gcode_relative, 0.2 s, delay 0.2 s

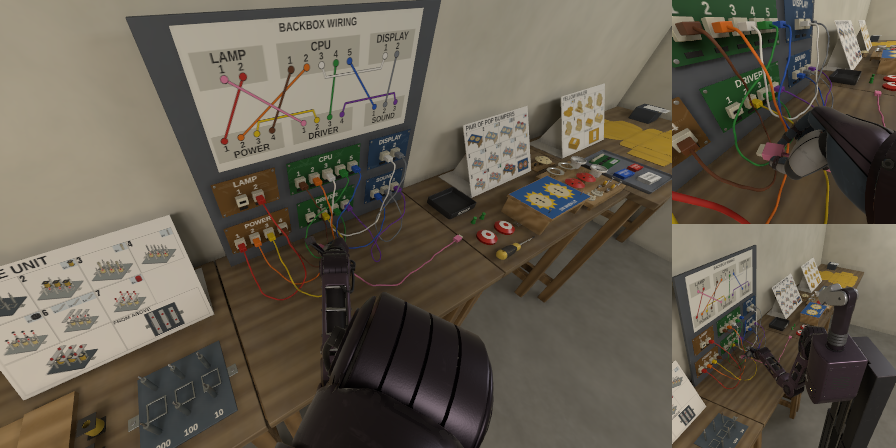R 344 -546 975, 67 -20 -71, -29 -96 -1, 6, tips 13 27 104, 14 53 105, 5 38 53, -9 36 47, -18 35 42. Base. Head -65 43. Camera 85 -78 1578, 31 -66 -68, -90 -43 0

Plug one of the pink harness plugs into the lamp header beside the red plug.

G91 G1 X14.6 Y-23.4 Z0.7 A0.6 B0.5 C-7.0 S0.0
